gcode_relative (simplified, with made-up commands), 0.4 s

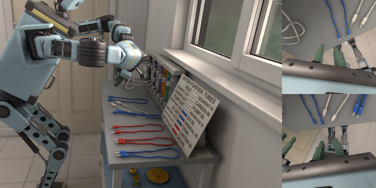R 415 -195 150, -39 46 -80, -22 -89 -40, 28. L 448 -19 152, -12 12 -99, -73 -68 1, 28. Base. Camera 268 -1351 524, 22 91 -35, 97 -21 8

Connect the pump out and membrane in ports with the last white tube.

M100 (base) -1.4 -57.8 0.0
